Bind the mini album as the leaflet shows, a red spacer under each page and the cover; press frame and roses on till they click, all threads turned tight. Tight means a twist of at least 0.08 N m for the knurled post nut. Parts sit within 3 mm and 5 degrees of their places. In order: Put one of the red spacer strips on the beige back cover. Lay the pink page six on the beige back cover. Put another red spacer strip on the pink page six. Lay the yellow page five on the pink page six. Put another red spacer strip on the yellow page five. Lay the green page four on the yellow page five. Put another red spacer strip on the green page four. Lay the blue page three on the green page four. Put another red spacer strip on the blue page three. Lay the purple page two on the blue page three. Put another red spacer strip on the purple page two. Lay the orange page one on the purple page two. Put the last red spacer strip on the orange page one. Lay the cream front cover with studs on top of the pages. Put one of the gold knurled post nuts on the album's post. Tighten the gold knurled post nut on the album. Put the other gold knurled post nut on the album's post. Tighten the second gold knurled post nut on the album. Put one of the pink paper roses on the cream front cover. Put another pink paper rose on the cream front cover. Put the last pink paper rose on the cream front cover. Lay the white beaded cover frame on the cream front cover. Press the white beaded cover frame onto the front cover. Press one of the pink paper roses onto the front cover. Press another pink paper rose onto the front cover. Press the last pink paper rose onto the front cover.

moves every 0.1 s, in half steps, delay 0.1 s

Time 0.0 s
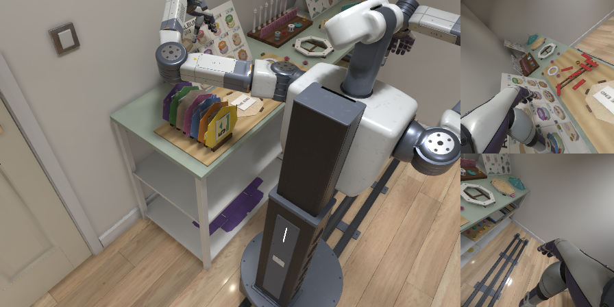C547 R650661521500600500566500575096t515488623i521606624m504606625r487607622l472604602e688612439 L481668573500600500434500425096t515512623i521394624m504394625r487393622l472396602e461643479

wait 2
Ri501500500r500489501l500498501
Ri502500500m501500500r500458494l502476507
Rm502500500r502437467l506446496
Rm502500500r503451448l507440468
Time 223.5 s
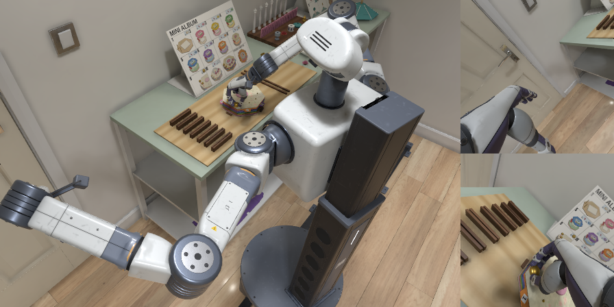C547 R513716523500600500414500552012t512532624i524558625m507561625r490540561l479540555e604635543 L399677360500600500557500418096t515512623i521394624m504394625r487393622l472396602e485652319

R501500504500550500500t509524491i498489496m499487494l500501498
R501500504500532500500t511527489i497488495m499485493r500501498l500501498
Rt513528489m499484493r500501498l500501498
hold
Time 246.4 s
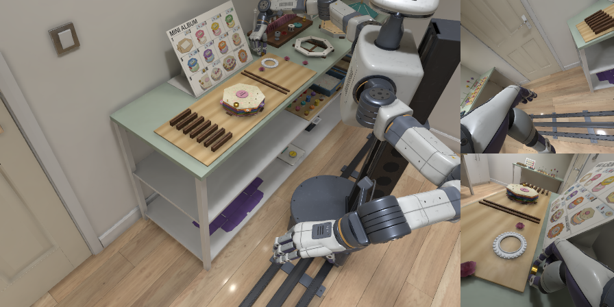C547 R550729644524594476429500430008t515530625i516563626m506543574r490541566l479539560e620665637 L546677338500600500597500476096t515512623i521394624m504394625r487393622l472396602e638653363

Rt500507497i501492497m500500498r500500498l500501498
Rt501511496i502489496m500500497r500500497l501500497
Rm500500497r500500497l501501497
Rt501512497m500500497r500500497
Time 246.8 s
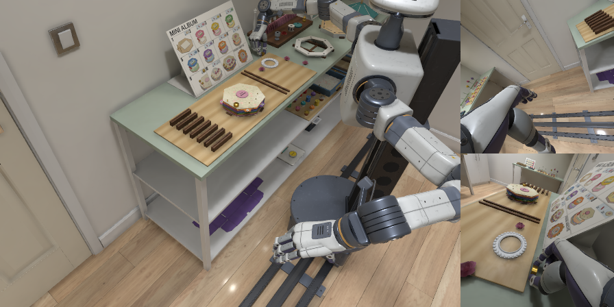C547 R550729644524594476429500430007t515531624i516561625m506543572r490541564l479539557e620665637 L546677338500600500597500476096t515512623i521394624m504394625r487393622l472396602e638653363

Rt501511497m500500497r500500497l501500498
Rm500500497r500500497l500500498
hold
Rm500500497r500500497l500500498
hold
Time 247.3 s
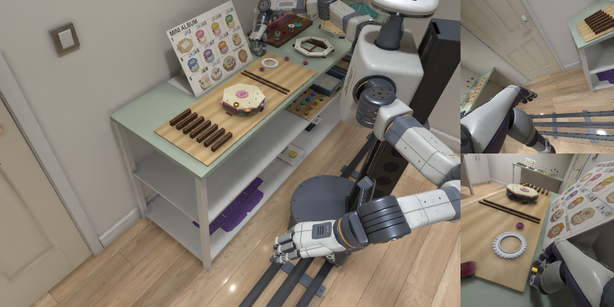C547 R550729644524594476429500430007t515531624i516561625m506544568r490540560l479540554e620665637 L546677338500600500597500476096t515512623i521394624m504394625r487393622l472396602e638653363

R500496500i501490497m500500497r500501497l500501498
R500490500
R500480500m500501498l500501499
R502470500500498502500m500501498r499501499l500501499
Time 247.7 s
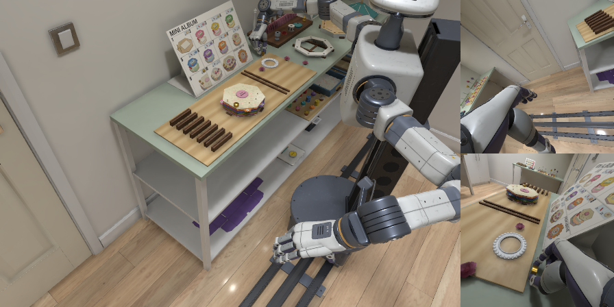C547 R550727644524594476429500430007t515531624i516561625m506544565r491541557l478541552e620665637 L546677338500600500597500476096t515512623i521394624m504394625r487393622l472396602e638653363

R508466492502496508500e527480508
R514466482506494515500
R526476471508490525500
R533482466510486535500
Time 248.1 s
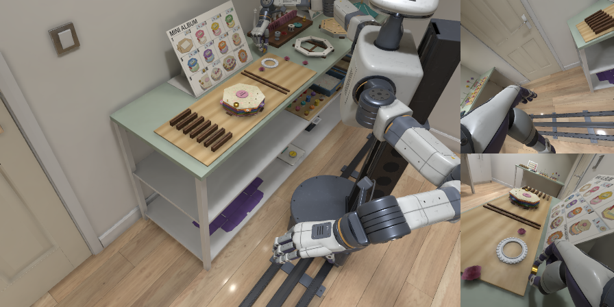C547 R552721642516596479432496427007t515531624i516561625m506545563r490542556l478542551e630661638 L546677338500600500597500476096t515512623i521394624m504394625r487393622l472396602e638653363

R538488462511482537500
R538488460511482537500
R536488459511482537500
R536490461513482538500
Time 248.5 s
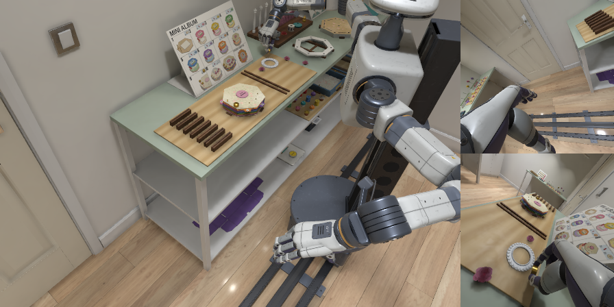C547 R557719635497599487442487420007t515531624i516561625m506545563r490542556l478542551e643661639 L546677338500600500597500476096t515512623i521394624m504394625r487393622l472396602e638653363

R536492461514482536500
R538494460516482535500
R536500459516484535500
R536504459518484535500
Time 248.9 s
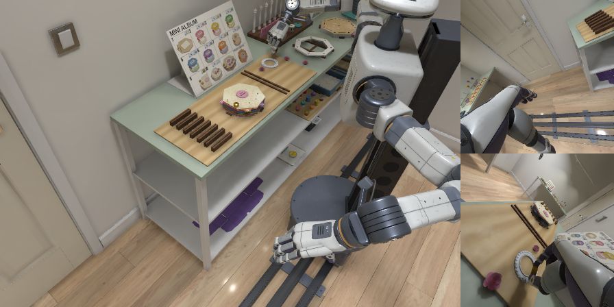C547 R564717628474596495456484412007t515531624i516561625m506545563r490542556l478542551e659660637 L546677338500600500597500476096t515512623i521394624m504394625r487393622l472396602e638653363

R536510459518484533500
R536512461520484532500
R536512461522484532500
R536512461522484532500
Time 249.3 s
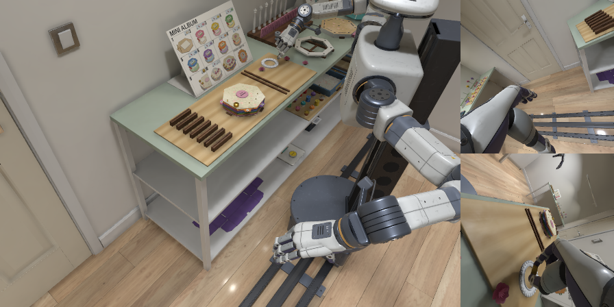C547 R570719620452588504469487406007t515531624i516561625m506545563r490542556l478542551e673659632 L546677338500600500597500476096t515512623i521394624m504394625r487393622l472396602e638653363

R534512459522486532500
R532512462521488530500
R526510469518490525500
R518506479512492518500
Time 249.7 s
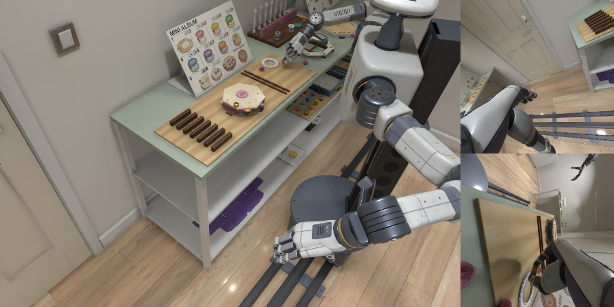C547 R576721613435575511480497402007t515531624i516561625m506545563r490542556l478542551e685660626 L546677338500600500597500476096t515512623i521394624m504394625r487393622l472396602e638653363

R508502490506496509500
R503502495
hold
hold
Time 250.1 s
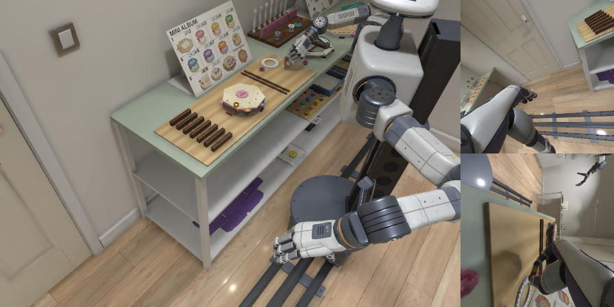C547 R577721611430570513482500402007t515531624i516561625m506545563r490542556l478542551e689660623 L546677338500600500597500476096t515512623i521394624m504394625r487393622l472396602e638653363

hold
R500508500
R500516500
R500526502
R500530502
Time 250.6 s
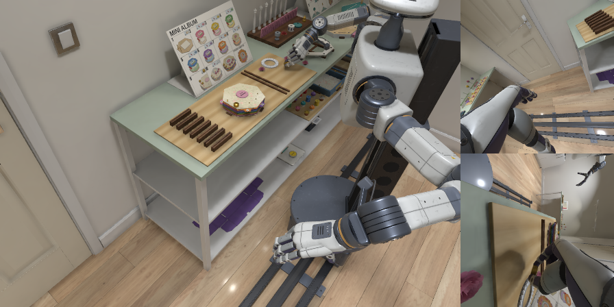C547 R577723611430571513482500402007t515531624i516561625m506545563r490542556l478542551e689660624 L546677338500600500597500476096t515512623i521394624m504394625r487393622l472396602e638653363

R500524500
R500514500
R500506500
Rt501508498i501492498r500501499
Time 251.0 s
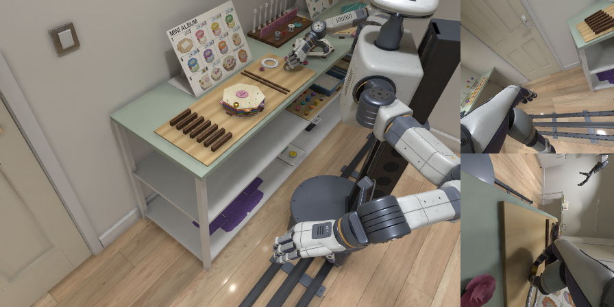C547 R577727611430571512482500402007t515531624i516561625m506545563r490542556l478542551e687661625 L546677338500600500597500476096t515512623i521394624m504394625r487393622l472396602e638653363

Rt500503499i500497499r500501500
Rt500499500i500501500r500499500
Rt500497500i500503500r500499500
Rt500495500i500505500
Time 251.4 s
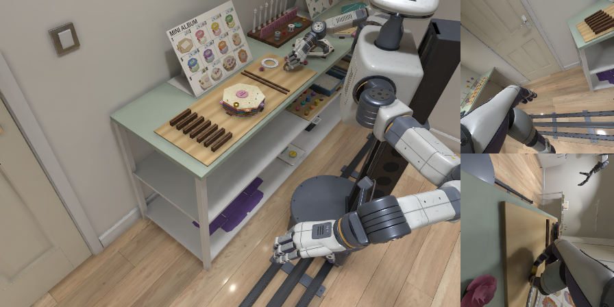C547 R577728611430571512482500402010t515529624i516563626m506545563r490542556l478542551e687661625 L546677338500600500597500476096t515512623i521394624m504394625r487393622l472396602e638653363

Rt500492500i500509500m500499505r500500503l501498502
Rt500495500i500507500m500499504r500499503l501497503
Rm500500506r500499507l500498505
Rm500500506
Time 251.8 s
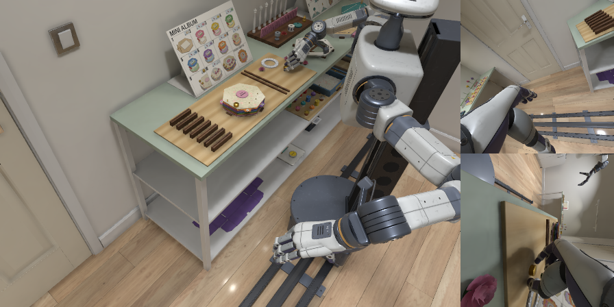C547 R577728611430571513482500402020t515523624i515571626m506544567r490541559l479539554e687661625 L546677338500600500597500476096t515512623i521394624m504394625r487393622l472396602e638653363

Rm500500506r500500504l501500503
Rr500500502l501500502
Rr500500502
Rm500500501r500500502l500500502
hold
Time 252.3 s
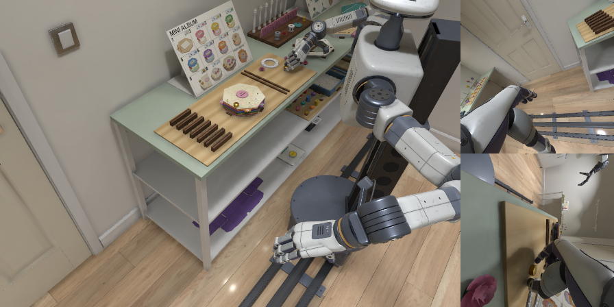C547 R577728611430571512482500402021t515522624i516572626m507544574r490540565l479539559e687661625 L546677338500600500597500476096t515512623i521394624m504394625r487393622l472396602e638653363

hold
R500492500
R500480500
R498462499496502493500
R491446498492508483500
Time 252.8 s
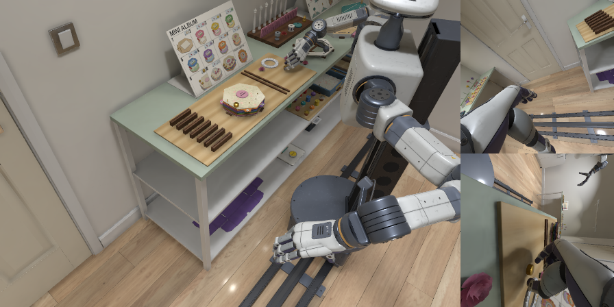C547 R577725611430571513482500402020t515522624i516572626m507544574r490540566l479539559e688661624 L546677338500600500597500476096t515512623i521394624m504394625r487393622l472396602e638653363

R483436498484516467500e475480516
R476432495477522454500
R470432497472530443500
R470434497471534439500
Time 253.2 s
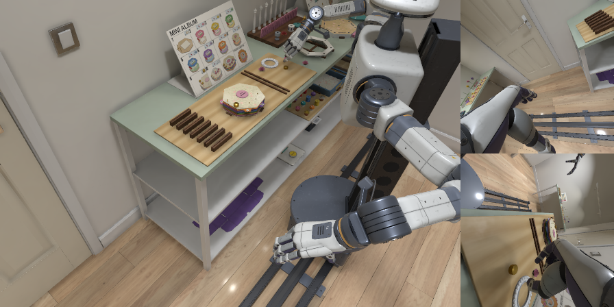C547 R574713610450586510471494405020t515522624i516572626m507544574r490540566l479539559e684657627 L546677338500600500597500476096t515512623i521394624m504394625r487393622l472396602e638653363

R469434497475536438500
R470438497480534441500
R477454497487526454500
R485470497492518467500
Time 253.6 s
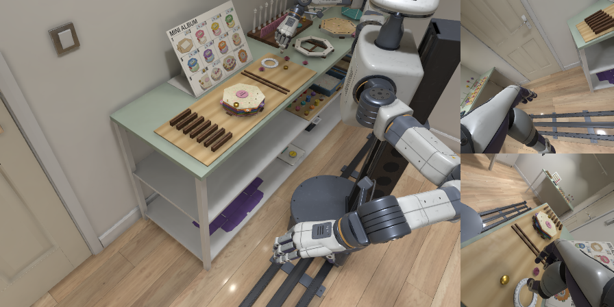C547 R570701610489599503448497415020t515522624i516572626m507544574r490540566l479539559e668657634 L546677338500600500597500476096t515512623i521394624m504394625r487393622l472396602e638653363

R494486499496510484500
hold
hold
R500500498500500500500
